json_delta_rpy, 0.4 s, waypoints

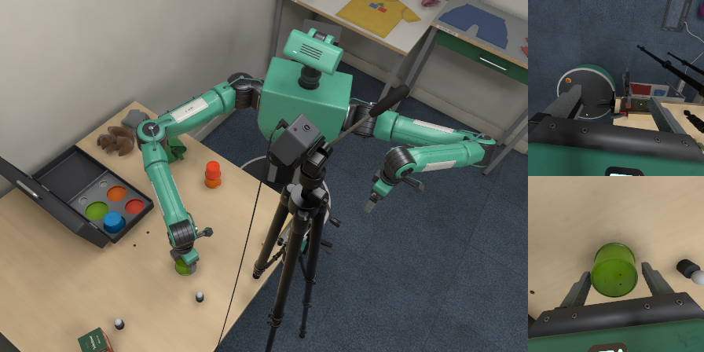R 697 -275 49, 0 0 -100, 61 79 0, 82. L 408 319 291, -1 -1 -100, 89 -46 0, 110. Base. Camera 1243 -15 1418, -58 -4 -81, -22 97 11

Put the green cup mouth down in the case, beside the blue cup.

{"right": {"position": {"x": 0.2, "y": 0.2, "z": -0.4}, "rotation": {"roll": 0.1, "pitch": -0.1, "yaw": 0.0}, "grip": 0.71}, "left": {"position": {"x": -0.1, "y": -0.1, "z": 0.1}, "rotation": {"roll": 0.1, "pitch": 0.0, "yaw": 0.0}}}
